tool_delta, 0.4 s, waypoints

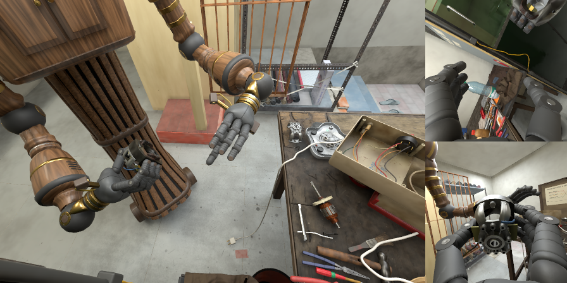R -206 404 286, 78 -39 49, 55 8 -83, 58, tips 0 -39 145, 23 36 146, 0 36 146, -23 36 146. L -23 389 274, -53 17 -83, -30 88 37, 105, tips 0 62 145, 23 -61 147, 0 -61 147, -23 -61 147. Camera 1370, -6 78 62, 100 8 0

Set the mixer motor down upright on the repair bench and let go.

R501499500500500500485t500530493i500483497m500481497r500482496 L581528497482532539499t500500500i500500500m500500500r500500500
